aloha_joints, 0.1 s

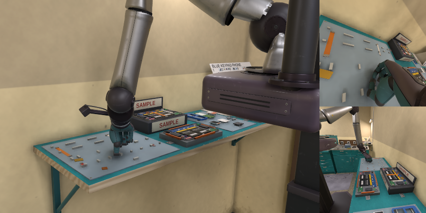R joints -27 65 8 105 82 -41 -20, 479 158 -2, 0 0 -100, 80 -60 0, 4, tips 18 33 106, 19 60 107, 6 44 71, -10 40 63, -21 39 57. Torso joints 828. Base. Camera -255 677 355, 70 -68 -21, -69 -72 3
[-0.467, 1.133, 0.139, 1.824, 1.423, -0.715, -0.344, 0.04, 0.018, 0.033, 0.106, 0.019, 0.060, 0.107, 0.006, 0.044, 0.071, -0.010, 0.040, 0.063, -0.021, 0.039, 0.057, 0.828, 0.000, 0.000, 0.000]

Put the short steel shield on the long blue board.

[-0.462, 1.098, 0.143, 1.845, 1.440, -0.716, -0.367, 0.00, 0.018, 0.035, 0.105, 0.019, 0.055, 0.106, 0.006, 0.044, 0.068, -0.010, 0.040, 0.060, -0.021, 0.039, 0.055, 0.828, 0.000, 0.000, 0.000]
